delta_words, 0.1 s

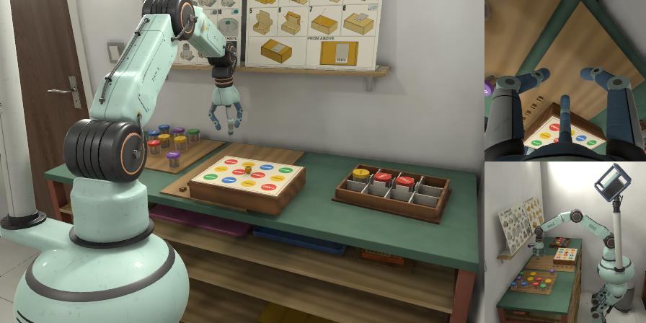R -68 422 1369, 3 99 10, 95 0 -31, 55, tips 0 -36 146, 31 18 147, -31 18 147. Base. Camera 535, -2 37 93, 100 5 0

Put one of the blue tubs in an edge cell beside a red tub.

R left 33 down 3 away 25 tipaway 1 close 1t500499501i500500500m500500500 B500500500
